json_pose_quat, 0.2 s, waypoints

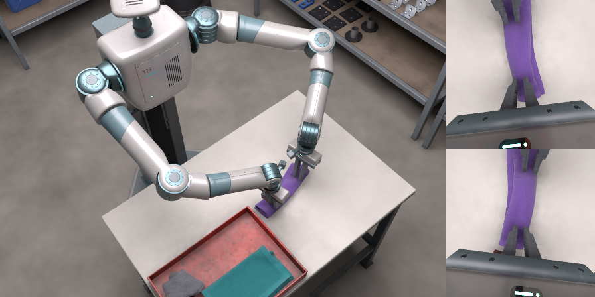R 621 118 35, -3 13 -99, 98 19 0, 16. L 590 278 34, 3 -14 -99, -98 -19 0, 16. Base. Camera 1256 -505 1690, -48 31 -82, 61 79 -6
{"right": {"position": [0.621, 0.118, 0.035], "rotation": [0.055, -0.633, -0.771, -0.042], "gripper": 0.016}, "left": {"position": [0.590, 0.278, 0.034], "rotation": [0.045, 0.770, -0.634, 0.055], "gripper": 0.016}, "base": [0.000, 0.000, 0.000]}

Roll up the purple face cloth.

{"right": {"position": [0.597, 0.113, 0.032], "rotation": [0.054, -0.636, -0.769, -0.042]}, "left": {"position": [0.566, 0.274, 0.032], "rotation": [0.047, 0.750, -0.658, 0.053]}, "base": [0.000, 0.001, 0.000]}
